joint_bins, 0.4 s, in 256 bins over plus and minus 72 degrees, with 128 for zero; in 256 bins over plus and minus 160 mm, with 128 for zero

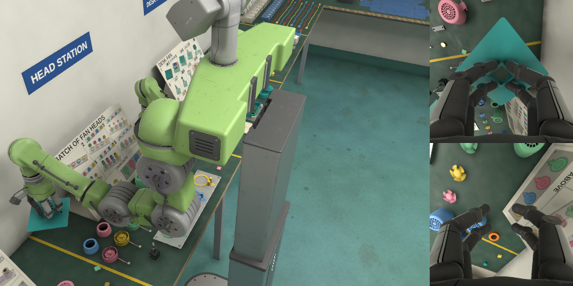R joints 18 5 19 93 112 158 58, 470 -321 140, 0 0 -100, 81 58 0, 33, tips 19 -25 147, 18 25 147, -18 25 146, -18 -25 146. L joints 3 -4 68 51 117 152 -76, 529 219 221, 0 -1 -100, 98 -18 0, 11, tips 19 14 146, 18 -13 146, -18 -13 146, -18 14 146. Torso joints 787. Base. Camera -257 770 1197, 29 -71 -64, -92 -39 3

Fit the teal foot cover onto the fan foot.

128 128 128 128 128 128 128 68 128 128 128 128 128 128 128 128 128 128 128 128 128 128 128 128 128 128 128 0 128 128 128 128 128 128 128 128 128 128 128 128 128 113 89 128
